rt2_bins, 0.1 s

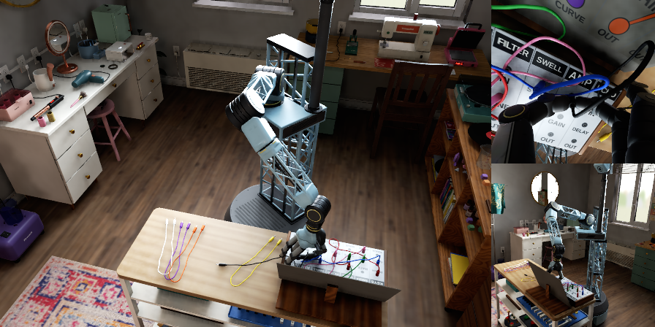R 381 659 66, 9 0 -100, 88 -47 8, 6, tips 0 -17 157, 30 95 176, 0 12 159, -30 95 176. Base. Camera 1189 1318 1410, -46 -62 -63, -80 60 0

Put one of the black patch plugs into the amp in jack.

0 128 128 126 128 128 128 255 128 128 128 128 128 128 128 128 128 128 128 128 128 128 128
